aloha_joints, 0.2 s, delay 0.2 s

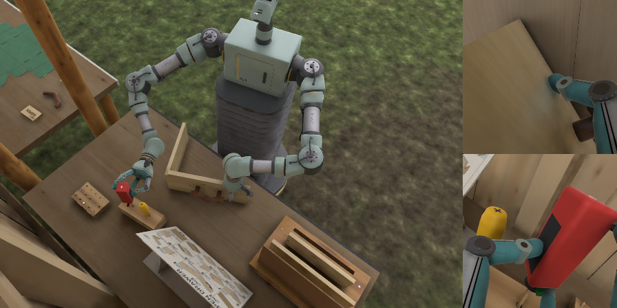R joints 68 45 -99 88 -31 -52 -125, 722 -250 950, 99 17 1, 17 -98 -8, 80, tips 0 -4 135, 60 46 147, -48 44 150. L joints 78 24 -96 96 -132 96 56, 491 86 820, 2 0 -100, 98 21 2, 11, tips 0 18 145, 5 -11 140, -5 -10 140. Torso joints 357. Base. Camera 1054 302 2141, -48 -20 -86, -41 91 2
[1.367, 0.422, -1.673, 1.672, -2.310, 1.681, 0.980, 0.08, 0.000, 0.018, 0.145, 0.005, -0.011, 0.140, -0.005, -0.010, 0.140, 1.192, 0.780, -1.735, 1.528, -0.533, -0.909, -2.179, 0.56, 0.000, -0.004, 0.135, 0.060, 0.046, 0.147, -0.048, 0.044, 0.150, 0.357, 0.000, 0.000, 0.000]

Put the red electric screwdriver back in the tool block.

[1.340, 0.414, -1.678, 1.633, -2.298, 1.661, 0.956, 0.31, 0.000, -0.025, 0.110, -0.028, 0.016, 0.099, 0.029, 0.016, 0.098, 1.166, 0.761, -1.732, 1.486, -0.573, -0.904, -2.146, 0.46, 0.000, 0.024, 0.107, 0.037, 0.017, 0.151, -0.025, 0.009, 0.149, 0.357, 0.000, 0.000, 0.000]
